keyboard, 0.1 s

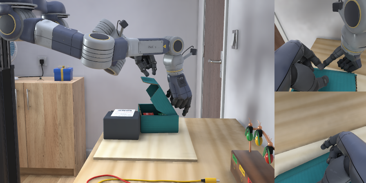R 151 247 1229, -21 75 62, 54 62 -57, 57, tips 12 -2 124, 15 96 126, 6 44 74, -10 41 66, -21 39 60. L 48 126 1232, 35 86 -37, -84 12 -53, 5, tips 15 -32 124, 15 -62 126, 6 -44 75, -10 -41 66, -21 -39 60. Base. Camera 347, 0 16 99, 100 0 0

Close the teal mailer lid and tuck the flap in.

R> x1 L> d2 f1 s1
